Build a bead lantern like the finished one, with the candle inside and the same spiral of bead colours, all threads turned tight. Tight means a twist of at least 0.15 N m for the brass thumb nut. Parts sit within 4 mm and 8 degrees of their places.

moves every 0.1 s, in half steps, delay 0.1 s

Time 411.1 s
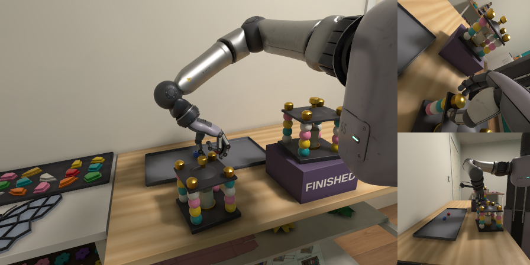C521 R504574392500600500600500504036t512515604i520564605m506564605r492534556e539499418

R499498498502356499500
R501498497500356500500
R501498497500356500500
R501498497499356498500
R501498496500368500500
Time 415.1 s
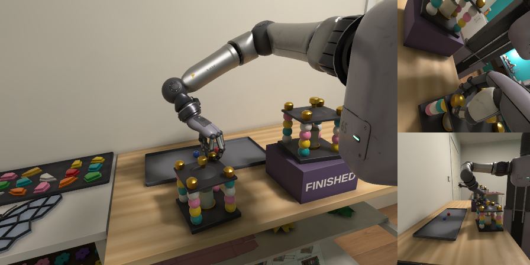C521 R504574392501600500579499438015t508524604i520552605m506554606r492536547e548503423

hold
Rt512525490
hold
Rt511523491
R501498497500496500500t505512497i499495498m499493497
R501498497500488500500t499500500i499500500m500500501
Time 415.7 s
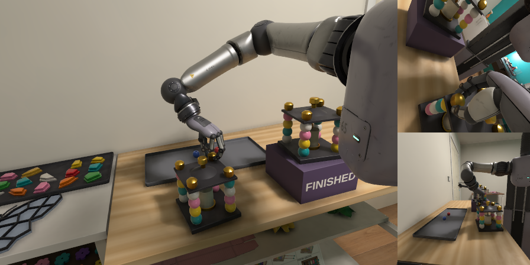C521 R504574392501600499582499443016t509524604i521552605m505554605r492536547e547502422

R501498497500458500500t500498500i500502500m500502500
R501500497500416500500t500497500i500503500m501503500
R499500498500380500500t501497500i500504500m500504499
R499500498500362500500t501493500i500508500m500508499r500499502
R499498498502384499500t502494500r500499504
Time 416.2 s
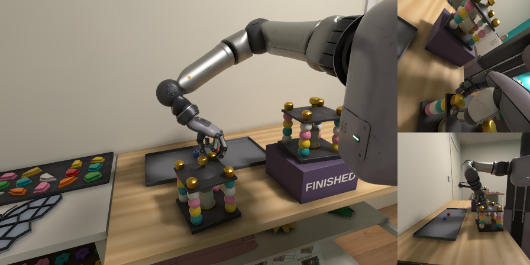C521 R504574392501600500599499487024t509520604i521556605m506558605r492536547e539500419

R501496497502426499500t503496500i500505500m500504500r500500505
Rr500499505
Rr500499504
Ri499501500r500499503
hold
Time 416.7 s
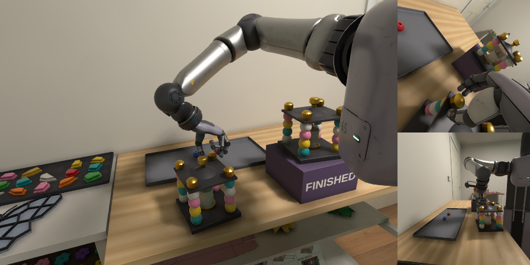C521 R504574392501600501596499529035t512515604i521562605m505563605r492534554e537498417

Rr500500501
hold
R501500497
R503500495
hold
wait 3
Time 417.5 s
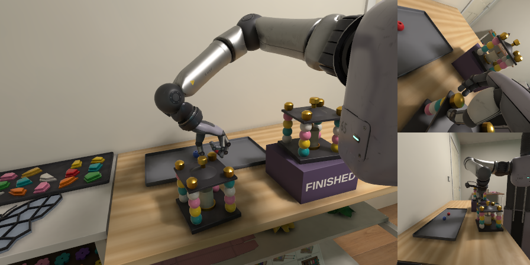C521 R504574392501600501596499529035t512515604i520563605m505563605r492534555e537498417

R500498500500502500500t500505500i500496500m500495500
R500498500500504500500t500512500i500489500m500488500
R499498498500506500500
R501498497500508500500t501503500i500499500m500498499
R501500497500512500500t501510497i500499499m500498498r500500499
R501500497500518500500t502519493i499494497m499493495r500500497
